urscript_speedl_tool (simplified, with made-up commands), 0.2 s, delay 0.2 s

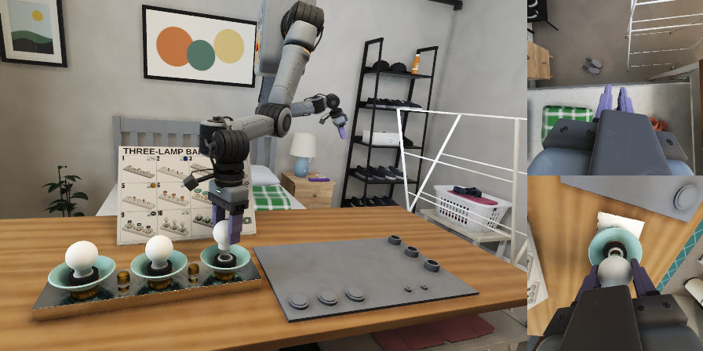R -65 317 645, 0 100 0, 65 0 -76, 55. L 455 176 1644, 46 87 17, 6 17 -98, 14. Base. Camera 446, 2 26 97, 100 -8 0

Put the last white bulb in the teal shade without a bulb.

right: speedl(in_tool([0.000, -0.002, 0.028, 0.00, 0.00, 0.00]), a=5)
right: rq_move(111)
left: speedl(in_tool([0.000, 0.000, 0.000, 0.00, 0.00, 0.00]), a=5)
left: rq_move(217)
set_base([0.000, 0.000, 0.00])
